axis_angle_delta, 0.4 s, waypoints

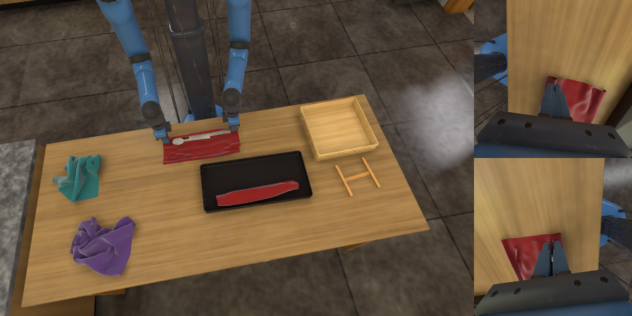R 341 -183 37, 0 0 -100, -100 0 0, 9. L 342 136 37, 0 1 -100, 100 0 0, 2. Base. Camera 1029 44 1121, -44 6 -90, 19 98 -2

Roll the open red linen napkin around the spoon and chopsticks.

right position: 1.8 0.0 -0.7; gripper: 0.7
left position: 1.8 0.0 -0.7; rotation: 0.34 0.65 -0.68 0.1; gripper: 0.3
base: 0.0 0.0 0.0
